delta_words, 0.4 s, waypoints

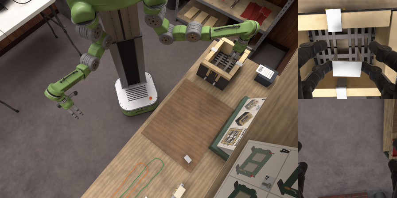R -540 1149 437, 0 100 0, 69 0 -72, 126, tips 18 -74 147, 18 74 147, -18 74 147, -18 -74 147. L 555 1058 766, 7 100 -3, -69 3 -72, 58, tips 19 38 147, 18 -37 147, -18 -28 149, -18 28 149. Base. Camera 1305, -3 92 40, 100 3 0

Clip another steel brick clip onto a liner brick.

R right 0 tipaway 0 L right 57 away 85 tipaway 1 ccw 3 tipleft 1 close 1t500500500i500500500m500511498r500489498 B500500500
